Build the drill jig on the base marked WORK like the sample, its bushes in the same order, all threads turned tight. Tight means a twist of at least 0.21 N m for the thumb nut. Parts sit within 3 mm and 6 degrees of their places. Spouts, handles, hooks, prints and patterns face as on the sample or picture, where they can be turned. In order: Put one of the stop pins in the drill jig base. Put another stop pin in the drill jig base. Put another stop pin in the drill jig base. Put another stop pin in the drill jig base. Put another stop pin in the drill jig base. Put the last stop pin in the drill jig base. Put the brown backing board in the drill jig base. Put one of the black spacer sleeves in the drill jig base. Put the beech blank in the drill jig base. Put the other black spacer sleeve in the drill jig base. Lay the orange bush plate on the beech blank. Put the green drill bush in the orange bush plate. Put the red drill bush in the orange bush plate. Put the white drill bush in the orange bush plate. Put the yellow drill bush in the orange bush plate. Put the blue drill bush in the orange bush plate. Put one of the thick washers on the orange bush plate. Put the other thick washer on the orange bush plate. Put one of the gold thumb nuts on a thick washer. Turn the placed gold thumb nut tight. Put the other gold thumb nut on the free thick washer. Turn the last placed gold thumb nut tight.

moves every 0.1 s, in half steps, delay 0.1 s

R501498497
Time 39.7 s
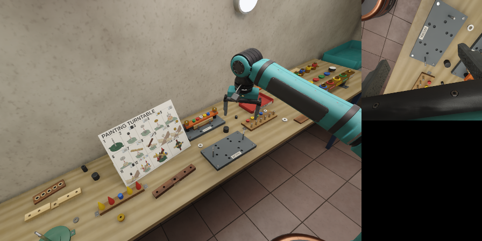C539 R547632408500600500407500536110

E490495
E465482
E431464
E400448
E383440
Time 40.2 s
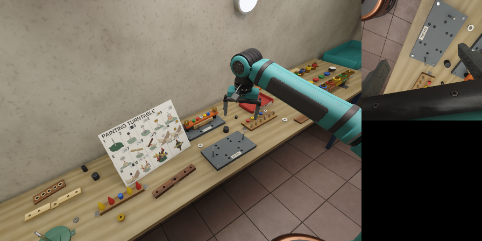C539 R547632408500600500407500536110

E385441
E408453
E443470
hold
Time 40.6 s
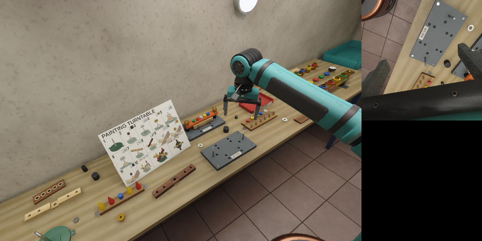C539 R547632408500600500407500536110

hold
hold
hold
hold
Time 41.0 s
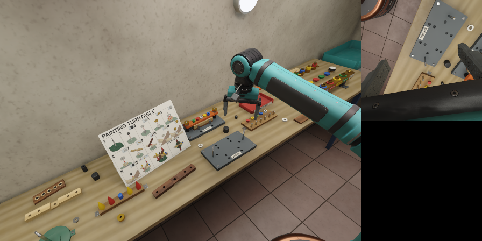C539 R547632408500600500407500536110

hold
E503503
E519514
E546535
E580560
E613584
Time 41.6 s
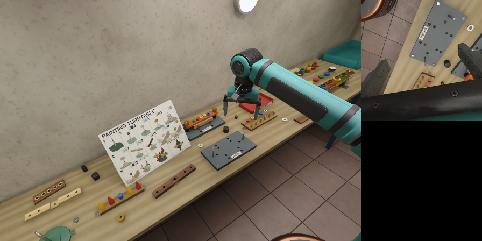C539 R547632408500600500407500536110

E639603
E656615
E661619
E655614
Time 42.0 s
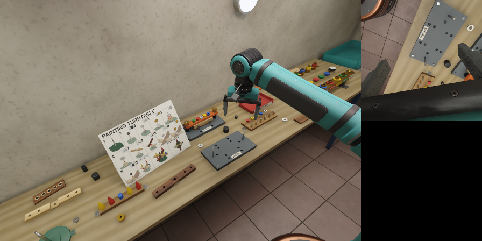C539 R547632408500600500407500536110

E638602
E611582
E576556
hold
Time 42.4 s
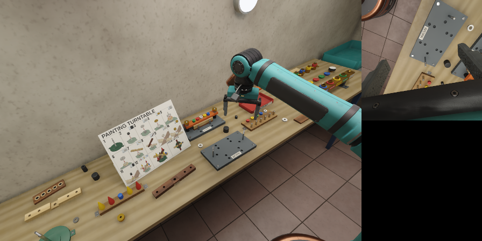C539 R547632408500600500407500536110

hold
hold
hold
hold
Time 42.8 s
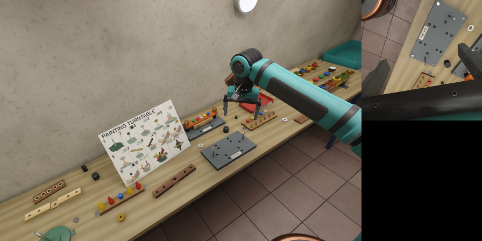C539 R547632408500600500407500536110

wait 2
E492500
E469500
E435499
E401499
E376498
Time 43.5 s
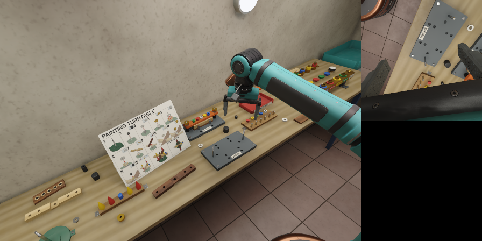C539 R547632408500600500407500536110

E367498
E376498
E402499
E439499
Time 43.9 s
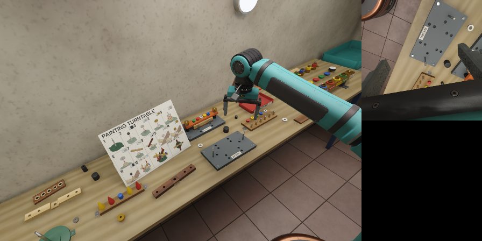C539 R547632408500600500407500536110

hold
hold
hold
hold
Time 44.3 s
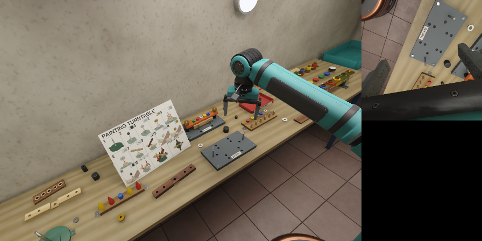C539 R547632408500600500407500536110

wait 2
R501484497500500500460
R504472500500500500460
R518460514500500500460
R539462534503502501460
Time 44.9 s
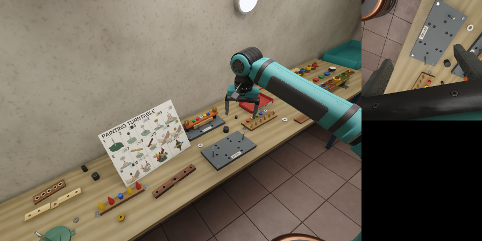C539 R548628409500600500407500536069

R562482560503508501460
R579512576500514500477
R586538586500518500500
R587550589500520500500
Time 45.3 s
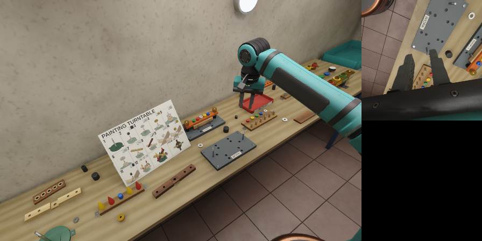C539 R558628419500600500409500541025

R587554587502522499500
R586556586501524497500
R586556585502524499500
R584556585502524499500
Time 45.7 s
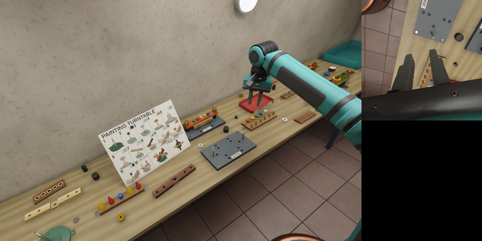C539 R573638435500600500415500553025

R584558586502522499500
R585558587502522499500
R585556586500522500500
R585556586500524500500
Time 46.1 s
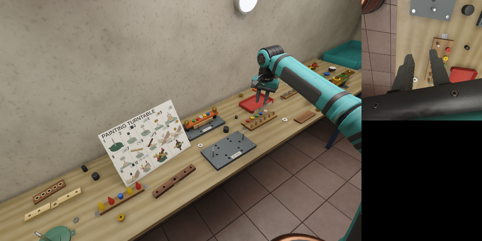C539 R588648451500600500423500564025

R585556585502524499500
R586556586501524499500
R585554584501522499500
R584556586501522499500
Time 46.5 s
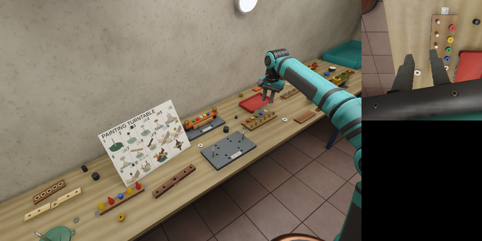C539 R603659466500600500434500575025

R585558586501522498500
R583560585501522498500
R581566583500520500500
R576572577500516500500
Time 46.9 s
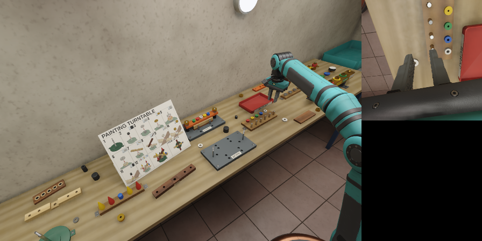C539 R617669482500600500444500583025

R568582568502510501500
R555588555503506499500
R540586535
R522576518
